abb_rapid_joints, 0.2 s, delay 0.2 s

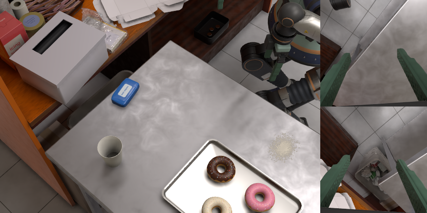R joints 131 -2 -101 63 -48 98 -116, 408 46 168, 0 0 -100, 0 100 0, 80. L joints 17 119 14 115 130 -100 28, 286 360 154, 6 -3 -100, 3 100 -3, 80. Torso joints 125. Camera 644 1178 1225, 0 -55 -84, -100 6 -4
T_ROB_R: MoveAbsJ [131.2,-2.4,-101.2,62.9,-47.7,98.2,-115.7], vmax, fine, tool0;
T_ROB_R: g_MoveTo 80.0;
T_ROB_L: MoveAbsJ [16.7,119.3,14.3,114.8,130.0,-100.1,27.7], vmax, fine, tool0;
T_ROB_L: g_MoveTo 80.0;
Set_torso [124.6];

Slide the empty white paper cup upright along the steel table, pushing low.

T_ROB_R: MoveAbsJ [131.2,-2.5,-101.2,62.8,-47.7,98.3,-115.7], vmax, fine, tool0;
T_ROB_L: MoveAbsJ [28.0,114.6,3.7,114.6,124.9,-98.7,20.2], vmax, fine, tool0;
Set_torso [123.7];
